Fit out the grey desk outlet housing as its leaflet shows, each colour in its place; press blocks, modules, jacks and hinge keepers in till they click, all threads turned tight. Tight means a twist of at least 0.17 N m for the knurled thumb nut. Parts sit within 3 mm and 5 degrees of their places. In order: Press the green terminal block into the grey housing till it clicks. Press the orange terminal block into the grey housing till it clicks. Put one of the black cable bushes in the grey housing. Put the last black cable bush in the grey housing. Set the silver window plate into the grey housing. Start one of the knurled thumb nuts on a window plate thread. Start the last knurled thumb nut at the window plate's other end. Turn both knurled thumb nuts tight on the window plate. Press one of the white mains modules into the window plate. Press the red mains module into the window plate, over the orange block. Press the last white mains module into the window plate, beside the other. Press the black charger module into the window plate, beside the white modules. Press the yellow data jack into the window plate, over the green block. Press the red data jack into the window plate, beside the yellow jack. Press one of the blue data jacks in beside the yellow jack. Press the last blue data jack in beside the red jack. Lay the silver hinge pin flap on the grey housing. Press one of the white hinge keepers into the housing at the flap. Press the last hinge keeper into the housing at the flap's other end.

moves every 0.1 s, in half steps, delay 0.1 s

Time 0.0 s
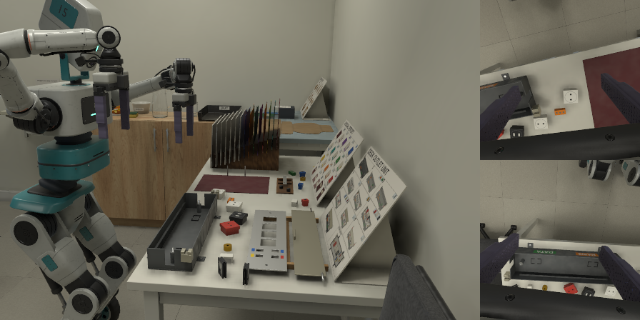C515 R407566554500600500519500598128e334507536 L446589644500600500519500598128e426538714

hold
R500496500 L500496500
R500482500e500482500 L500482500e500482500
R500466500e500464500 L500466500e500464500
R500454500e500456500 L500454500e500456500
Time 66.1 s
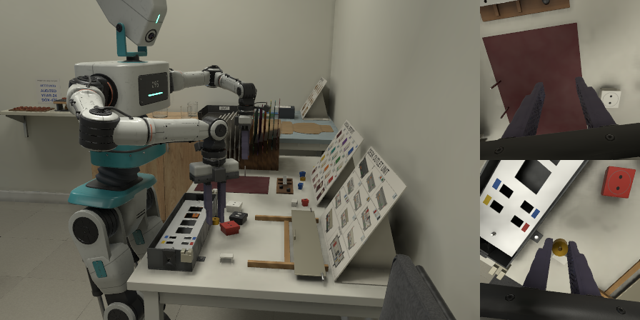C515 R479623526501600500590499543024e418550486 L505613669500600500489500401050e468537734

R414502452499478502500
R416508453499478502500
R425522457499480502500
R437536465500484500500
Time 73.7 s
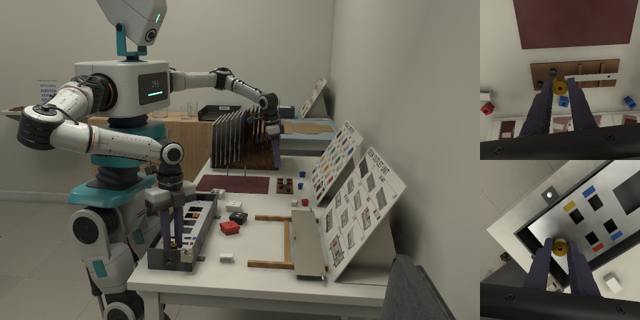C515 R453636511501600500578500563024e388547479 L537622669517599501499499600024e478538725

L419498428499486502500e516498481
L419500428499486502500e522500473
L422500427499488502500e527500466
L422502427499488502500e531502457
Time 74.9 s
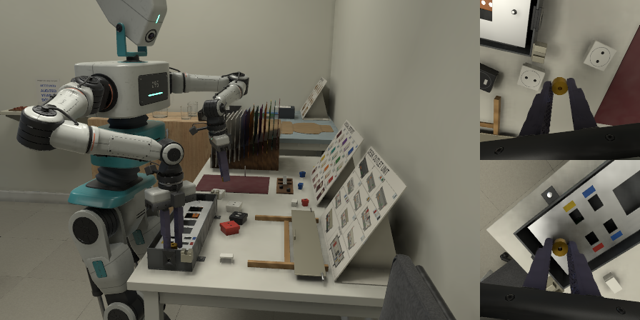C515 R453636511501600500578500563024e388548479 L484622621516598506471499596024e496541690

L421506429497488501500
L427518434497488501500
L436532443500490500500
L458540462500494500500e488526437
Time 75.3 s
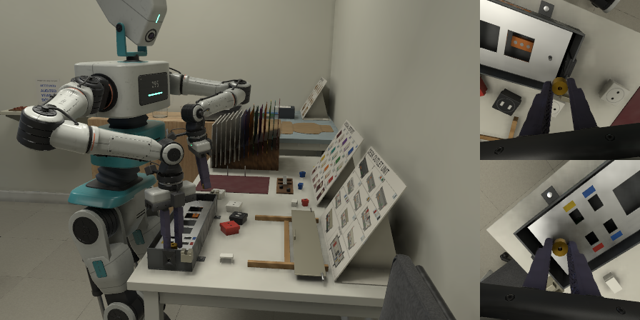C515 R453636511501600500578500563024e388548479 L467625606516599507461499592024e498546666

L481540480
L495526493
hold
hold
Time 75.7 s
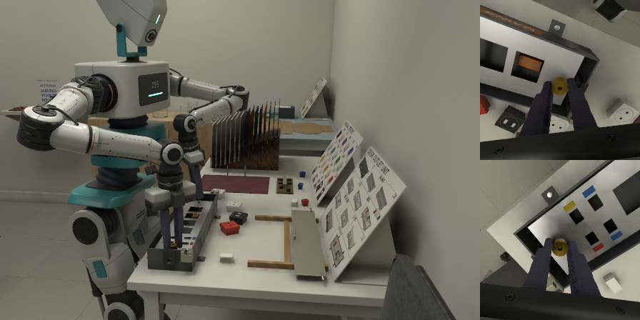C515 R453636511500600500578500563024e388548479 L463632602516598507460499592024e496551657

hold
L500504500500498500500
L502510501
L502510501
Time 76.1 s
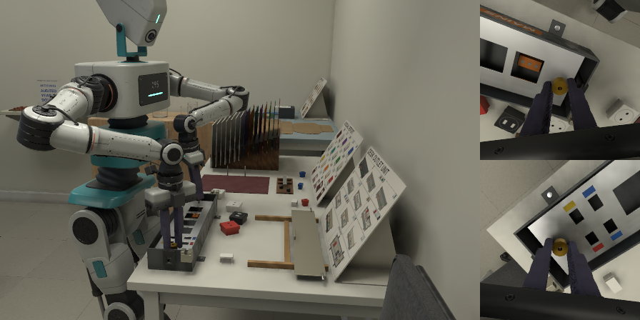C515 R453636511501600500578500563024e388548479 L463633602515599507459499591024e496552657

L500508500
L500508500
L500510500
hold
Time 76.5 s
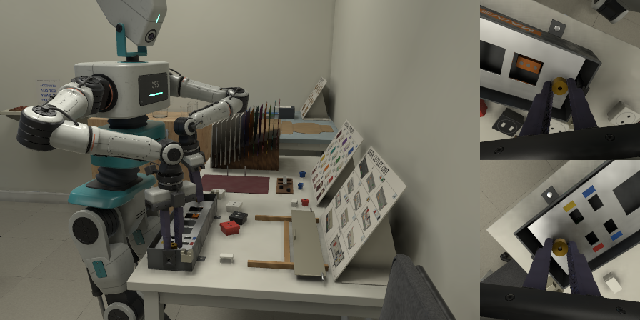C515 R453636511501600500578500563024e388548479 L463635602516599507459500591024e496553657

hold
hold
L500500500500500500510
L500500500500500500506
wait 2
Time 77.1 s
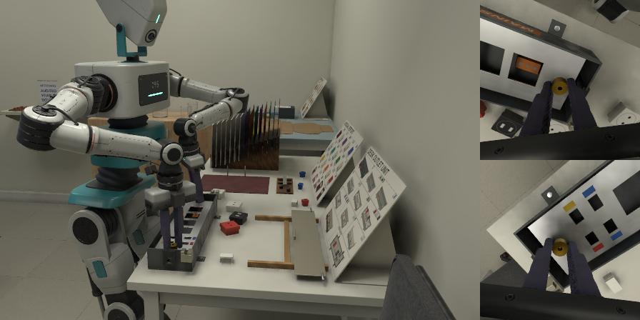C515 R453636511501600500578500563024e388548479 L463635602516598507459500591027e495553657

hold
hold
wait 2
L498488499496500509500
L498476499491500518500
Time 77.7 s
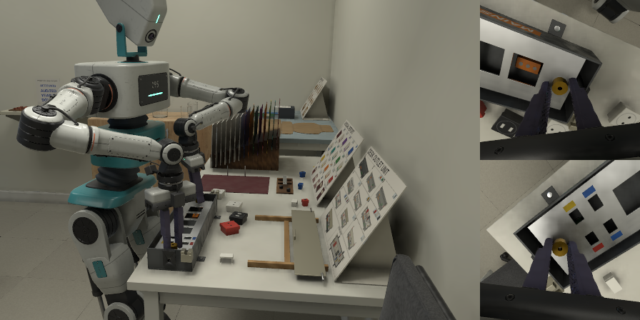C515 R453636511501600500578500563024e388548479 L463635602516598507459500591030e495553657

L499470497490500522500
L499474497490500520500
L500484500
hold
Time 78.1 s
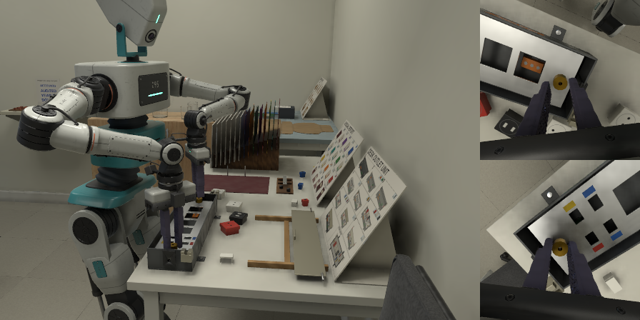C515 R453636511501600500578500563024e388548479 L463630602501600500459500591030e497552667

hold
hold
L500516500500498500500
L500532500
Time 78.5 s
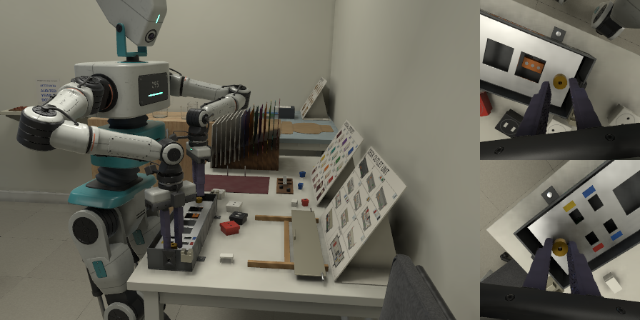C515 R453636511501600500578500563024e388548479 L463630602500600500459500591030e497553668

L500534500
L500526500
L500514500
hold
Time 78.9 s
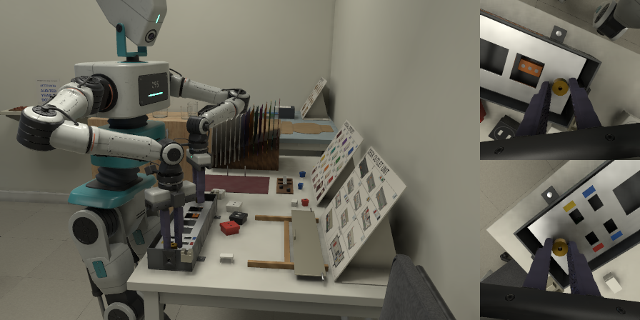C515 R453636511501600500578500563024e388548479 L463636602500600500458500591030e496556668

hold
L500500500502500501484
hold
hold
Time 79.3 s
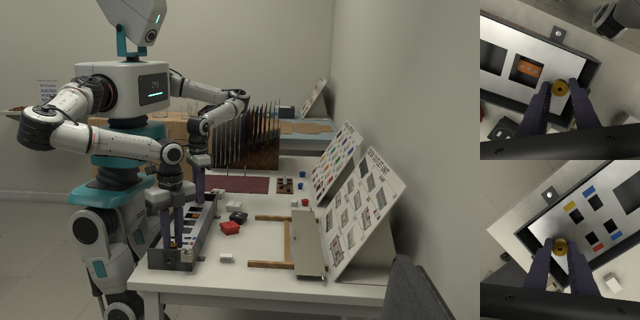C515 R453636511501600500578500563024e388548479 L463636602500600501458499591026e496556668

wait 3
R500502500
R501504498500508500500 L500502500500508500500
R501504498500546500500 L500502500499546502500e503486499
R501504498500586500500 L500502500499586502500
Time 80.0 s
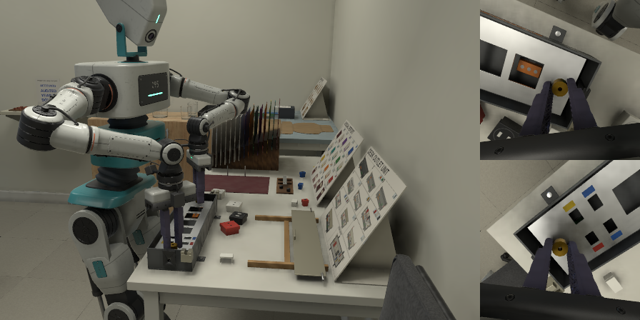C515 R453636511500600500579500561024e388548479 L463636602500600501461499592024e496556667

R500504500500604500500 L500502500500604500500
R500504500500608500500e500498500 L500502500500608500500e506472492
R501504498503610499500 L500502500498608499500
R501504498503610499500 L500502500498606499500
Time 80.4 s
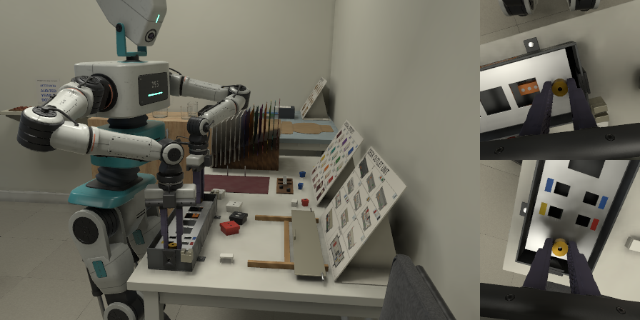C515 R453636511500600500600500494024e388548479 L463636602500600500532500595024e497550666

R501504498500610500500 L500502500500608500500
R501504498500610500500 L500502500500608500500e501478489
R501502498500610500500 L500502500500608500500
R501502498500608500500 L500502500500608500500
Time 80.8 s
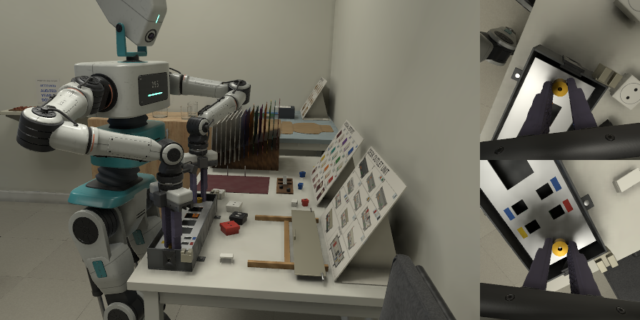C515 R453636511500600500563500423024e387548480 L463636602500600500591500542024e498546664

R501502498500608500500 L500502500500608500500e500480491
R503502499500610500500 L500500500500608500500
R503502499500610500500 L502500501500606500500
R501502498500610500500 L502500501500608500500e501478489
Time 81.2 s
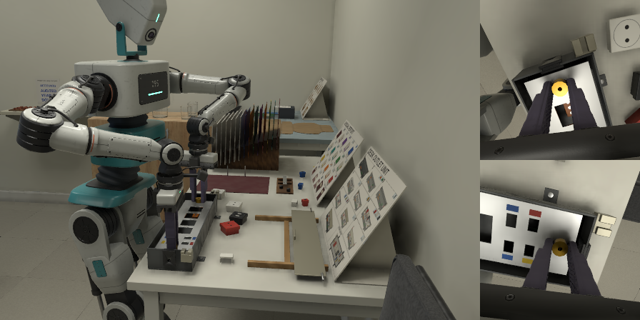C515 R453636512500600500487500401024e388549480 L463636602500600500592500461024e498541663

R501502498500610500500e503498499 L502500501500608500500
R501502498500610500500 L502500501498608499500
R501502498501608498500 L502500501498608499500
R501502498501608498500 L503500499500608500500
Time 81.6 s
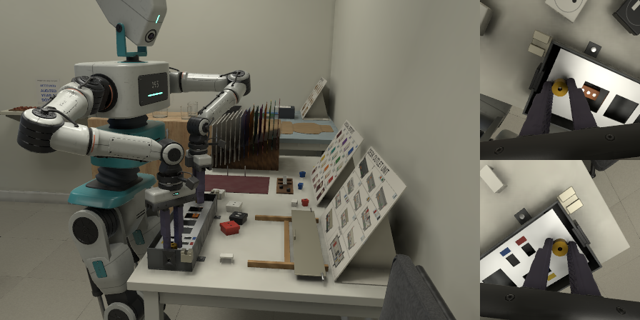C515 R453636512500600500413500451024e388549480 L463636602499600499525500403024e498536661

R501502498500610500500 L503500499501608498500e497482488
R501502498500610500500 L503500499498608499500
R501502498501610498500 L503500499498608499500e497482492
R501502498500602500500 L501500498498600499500
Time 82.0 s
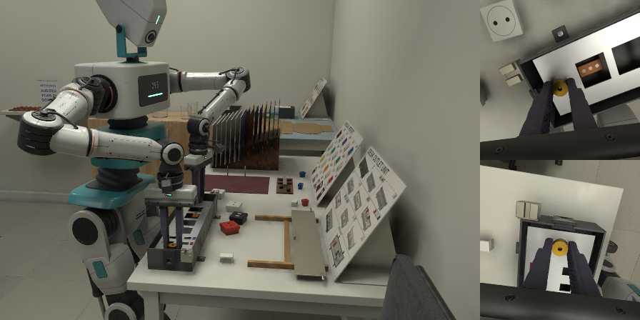C515 R453636512500600500402500521024e387551480 L463636602499600500455500411024e497534659

R501502498500564500500 L501500498498562499500
hold
hold
hold
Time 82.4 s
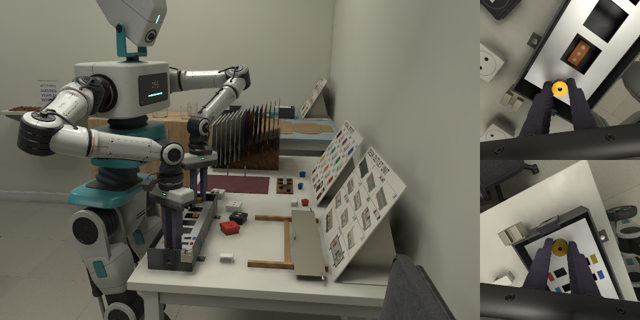C515 R453636512500600500423500564024e387551480 L463636602499600500419499442024e497532658

hold
hold
L502500496
hold
hold
R501502498500500500510 L502500496500500500510
R501502498500500500506 L502500496500500500506
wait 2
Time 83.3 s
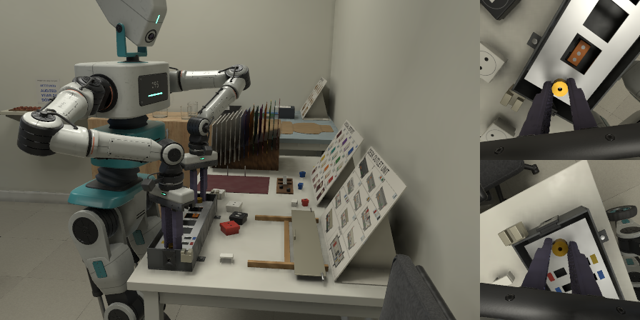C515 R453636511500600500423500564034e387551480 L463636602499600500419500442030e497532658

hold
hold
R500500500500476500500 L499500502500480500500
R500500500500432500500 L500500500500444500500
